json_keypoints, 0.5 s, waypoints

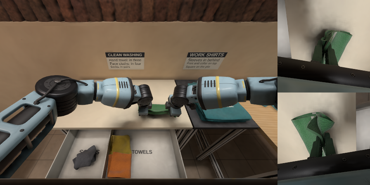R 526 -192 869, 24 0 -97, -97 4 -24, 9. L 532 -28 867, 25 -2 -97, 97 -4 25, 9. Base. Head 0 44. Camera 141 -1 1410, 72 0 -69, 0 -100 0
{"right": {"points": [497.1, -191.7, 985.0, 540.5, -192.7, 872.1, 512.5, -191.5, 865.1]}, "left": {"points": [502.5, -25.6, 983.6, 546.1, -28.3, 870.9, 517.8, -27.1, 863.7]}, "base": [0.0, 0.0, 0.000], "head": [-0.001, 0.767]}

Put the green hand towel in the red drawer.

{"right": {"points": [442.8, -169.7, 1048.2, 492.7, -170.3, 938.3, 468.9, -170.2, 930.4]}, "left": {"points": [441.1, -2.9, 1046.5, 491.0, -3.9, 936.6, 466.9, -3.9, 928.6]}, "base": [-0.1, 0.0, 0.000]}
